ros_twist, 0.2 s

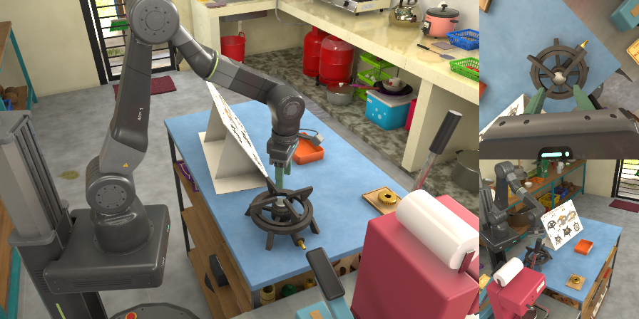R 514 54 175, 0 0 -100, -44 -90 0, 56. Base. Camera 374 -816 839, 2 82 -57, 100 -5 -3

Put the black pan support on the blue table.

twist: {linear: {x: 0.000, y: 0.001, z: -0.064}, angular: {x: 0.00, y: 0.00, z: 0.00}}
gripper: {position: 0.056}
cmd_vel: {linear: {x: 0.000, y: 0.000}, angular: {z: 0.00}}
